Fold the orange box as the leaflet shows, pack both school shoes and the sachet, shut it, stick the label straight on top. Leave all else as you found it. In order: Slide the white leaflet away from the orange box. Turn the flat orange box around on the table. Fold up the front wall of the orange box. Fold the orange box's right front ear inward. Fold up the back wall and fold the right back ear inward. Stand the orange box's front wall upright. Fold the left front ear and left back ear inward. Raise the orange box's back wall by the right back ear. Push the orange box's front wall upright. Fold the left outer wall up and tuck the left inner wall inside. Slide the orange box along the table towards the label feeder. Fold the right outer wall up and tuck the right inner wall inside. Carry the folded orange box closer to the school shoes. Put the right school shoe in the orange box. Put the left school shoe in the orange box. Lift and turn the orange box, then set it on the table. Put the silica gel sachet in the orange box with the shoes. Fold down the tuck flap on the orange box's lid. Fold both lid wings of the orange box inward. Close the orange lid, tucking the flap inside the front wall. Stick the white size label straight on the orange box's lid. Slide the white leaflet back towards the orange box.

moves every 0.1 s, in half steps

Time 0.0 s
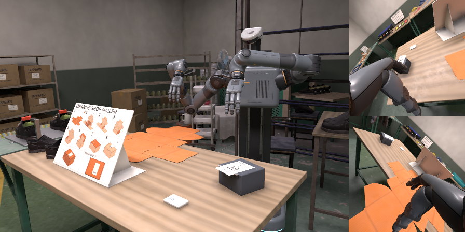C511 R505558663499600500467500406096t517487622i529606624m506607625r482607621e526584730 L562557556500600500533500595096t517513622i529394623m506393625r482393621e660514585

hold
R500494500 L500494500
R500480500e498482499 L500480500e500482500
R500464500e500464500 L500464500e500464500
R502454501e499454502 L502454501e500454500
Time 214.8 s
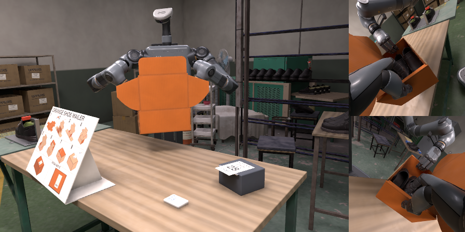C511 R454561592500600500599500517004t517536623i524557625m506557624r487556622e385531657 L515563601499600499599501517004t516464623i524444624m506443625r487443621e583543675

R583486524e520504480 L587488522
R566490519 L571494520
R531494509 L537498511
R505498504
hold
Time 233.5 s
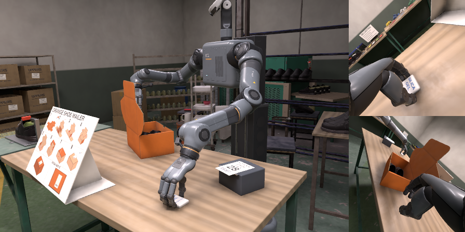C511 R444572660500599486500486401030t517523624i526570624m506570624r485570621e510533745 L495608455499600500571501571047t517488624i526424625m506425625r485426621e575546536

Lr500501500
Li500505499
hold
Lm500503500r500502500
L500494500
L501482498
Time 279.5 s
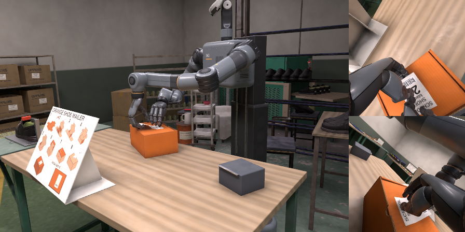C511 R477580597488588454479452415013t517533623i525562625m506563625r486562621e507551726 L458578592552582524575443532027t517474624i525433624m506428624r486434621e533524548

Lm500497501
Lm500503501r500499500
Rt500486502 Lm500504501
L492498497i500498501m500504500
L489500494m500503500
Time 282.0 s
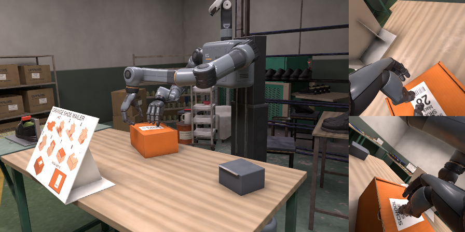C511 R473578595488588454478453415024t518521625i525562625m506563625r486562621e504550725 L448569586541588523581453536041t517482623i526424625m506425625r485424621e531519548

R475516490t498499500 L472436448489492537500i500499500
R486520495t498501500 L466436430486492540500
R494520498t497501500 L458438414485490542500
Rt497501500 L454444403488490541500
R486510495t497501500 L452448399488490541500
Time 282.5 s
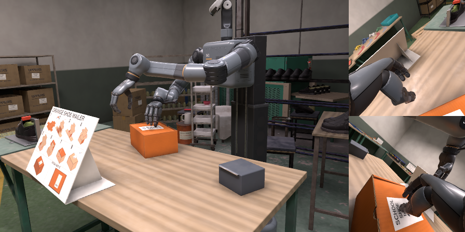C511 R471579595488588455478453414017t517529624i525562625m506563625r486562621e502549723 L437552564503599513588491547042t517482623i526424625m506424625r485424621e540515536

R476494489t498500500 L452452399487490543500e533492470
R468492485t498499500 L453456400486490545500
R468502485t500501499 L453460400484490546500
R477512490t501503499 L454464403483488548500
R491512495 L454468403485488549500
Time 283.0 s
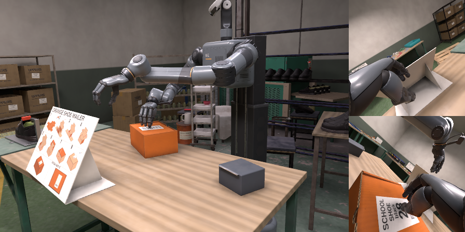C511 R464579592488588454478453415014t516532623i525562625m506563625r486562621e497548720 L423540537461592496577535553042t517482623i526424625m506424625r485424621e548516531

R497510500t501501500 L456480410486490547500
L459494422487490543500
R492500497t501498501 L468504437489492537500
R482486491 L475508450489494530500e495534519
R474486488t500497501 L484508465494496521500
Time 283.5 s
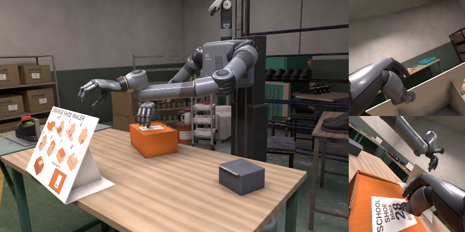C511 R461578590488588455478453415014t517531624i525562625m506563625r486562621e496547719 L413537518434573483557564552042t517482623i526424625m506424625r485424621e549525534

R471500488t500499500 L494506485
R479512491 L498502499500498503500
R491512495t500501500
R499510502t499500500
R500508500
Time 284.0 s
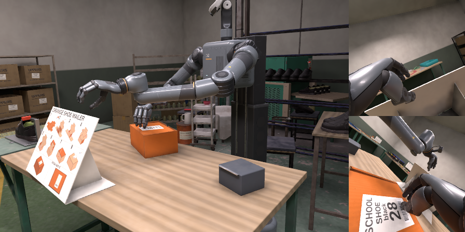C511 R458579589488588454478453415011t517534623i525562625m506563625r486562621e493546717 L413537517432571483555565552042t517482623i526424625m506424625r485424621e548527535

Rt499497501
R498506499t499496501
hold
Rt499495501 L500502500
R500502500t499492501i500502500m500502500r500502500 L497504498t500497500i500503500m500503500r500503500
R500486500t499485501i501508500m500507500r499508500 L483512492t500495500i499505500m500506500r500505500
R499466504t499478500i501513500m500512500r499512500 L469522491t500495500i499505500r500505500
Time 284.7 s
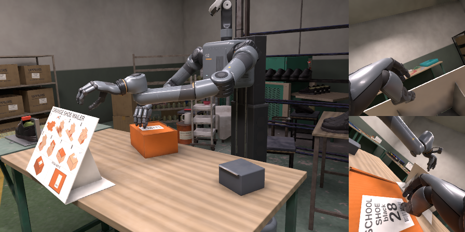C511 R458578589488588455478453415020t517528624i525564625m506565625r486565621e493545717 L411539516432571483555565553037t517480623i526427625m506427625r485426621e547527537

R497458523500504500500t500485500r499510500 L466526491t500496500i500504500m500504500r500505500
R499460550498510499500t500496500 L471524495t500498500m500501500r500503500
R500464588500514500500t501503500 L477522497t500494499i500504499m500502499
R499466618500514500500 L480520500t500501500i500501500m500501500
R497470637500512500500t500502500 L483520499t500497499i500503499m500502499
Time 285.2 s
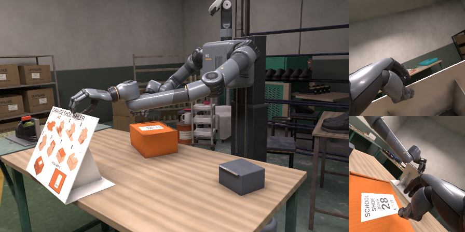C511 R457568606484588456470453417041t517518624i526575625m506575625r485575621e499539733 L404546515432571483555565553026t517474623i525432624m506431624r485431621e538528545

R497474644500512500500 L486520499t500501500i500499500m500499500
R498478633500512500500 L490520497m500499500
R501482612500512500500 L494520498t500501501
R500486588500510500500 L496512499
R498490567500508500500 L500504497
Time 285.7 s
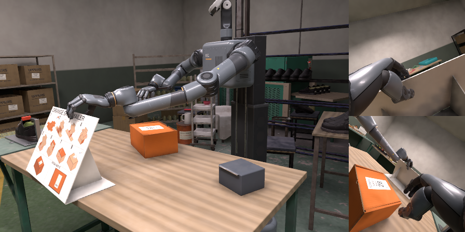C511 R457562639480588457462452421040t517518624i526575625m506575625r485575621e517517756 L401550514432571483555565553028t517475624i526431624m506431624r485431621e534528550

R499496537
R500500513
R499500502
L500502500
Lt500497500i500501500m500502500r500503500
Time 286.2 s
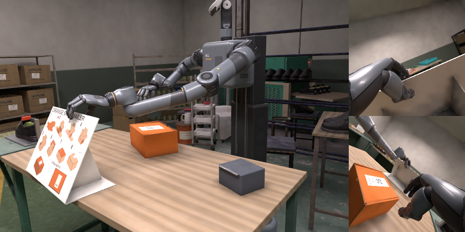C511 R457561643479588457461452421040t517518624i526575625m506575625r485575621e520513758 L401550514432571483555565553028t517475624i526431624m506431624r485431621e534528550

Lt500494500i500504500m500505500r500505500
Lr500505500
L499500502t500495500i500504500m500505500r500505500
Lt500496500i500504500m500505500r500505500
Lt500496500i500504500m500505500r500505500
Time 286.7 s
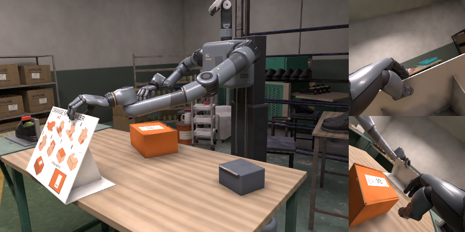C511 R457561643479588457461452421040t517518624i526575625m506575625r485575621e520513758 L401551514432571483555565553015t517468624i525436624m506437624r486438621e534528550

Lt500495500i500504500m500505500r500506500
Lt500495500i500504500m500505500r500506500
L501498498t500495500i500504500m500505500r501506500
Lt500495500i500504500m500505500r500505500
Lt500495500i500504500m500505500
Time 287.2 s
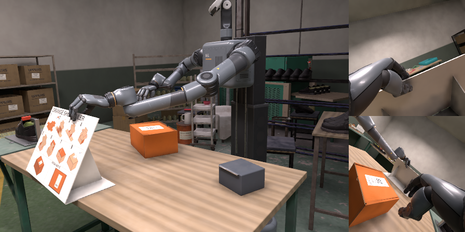C511 R457561643479588457461452421040t517518624i526575625m506575625r485575621e520513758 L401550514432571483555565553002t517462624i524442624m506445625r487446622e534528550

Lt500500499i500504500m500501500r500501499
Li500505500
L500502500t500494499i500501500m500502499r500502499
Lt501488497i500502498m500504498r500501499
Lt501484495i500505497m500505498r500502499
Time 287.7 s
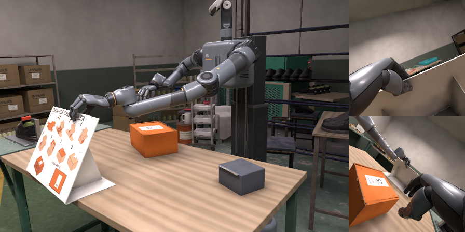C511 R457561643479588457461452421040t517518624i526575625m506575625r485575621e520513758 L401550514432571483555565553000t517461624i524445624m506446625r487446621e534528550

Lt501484495i499507497m500506498
hold
hold
L500496500m500506497
L502490501
L503488502
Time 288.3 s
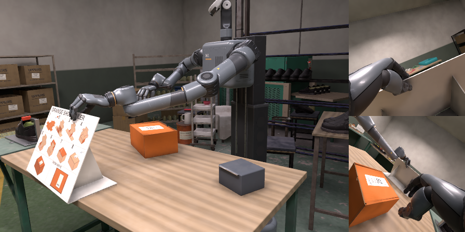C511 R457561643479588457461453421040t517518624i526575625m506575625r485575621e520513758 L401550514432571483555565553000t517460624i524445624m506446625r487446621e535528549

L506490505
L511492511500498500500
L516492518
L523492526500496500500
L528494529e530512478
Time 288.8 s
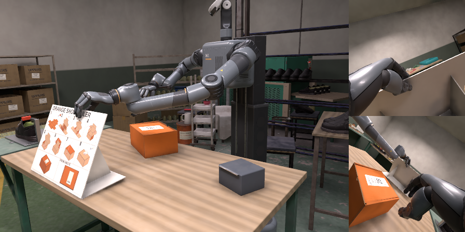C511 R457561643479588457461453421040t517518624i526575625m506575625r485575621e520513758 L404548518433572482554565554000t517460624i524444625m506446625r487447621e539531546

L520496520
hold
Lt502485495i499508497r500500501
hold
hold
L502498501r500503499
